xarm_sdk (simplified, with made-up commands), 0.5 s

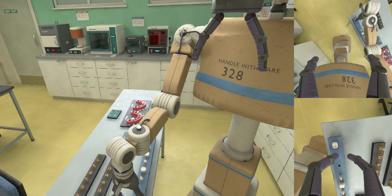R 473 -224 87, -1 0 -100, 38 -92 0, 22, tips 0 -20 146, 0 19 146. L 281 -43 575, 0 0 -100, 0 -100 0, 126, tips 0 75 146, 0 -74 147. Base. Camera 684 73 679, -66 -59 -46, -66 75 -3
right.set_servo_cartesian([473.3, -224.2, 86.9, -179.9, 0.6, 22.5])
right.set_gripper_position(151)
right.move_thumb(0.0, -19.8, 145.7)
right.move_index(0.0, 19.2, 146.4)
left.set_servo_cartesian([281.1, -42.7, 575.5, -179.9, 0.1, 0.0])
left.set_gripper_position(850)
left.move_thumb(0.0, 74.6, 146.0)
left.move_index(0.0, -74.0, 146.6)
base.move(0.0, 0.0, 0.0)

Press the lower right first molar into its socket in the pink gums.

right.set_servo_cartesian([483.9, -194.6, 84.8, -180.2, -0.1, 30.9])
right.move_thumb(0.0, -19.1, 145.6)
right.move_index(0.0, 18.8, 146.6)
left.set_servo_cartesian([280.9, -42.7, 575.5, -179.9, 0.1, 0.0])
base.move(0.1, 0.0, 0.0)
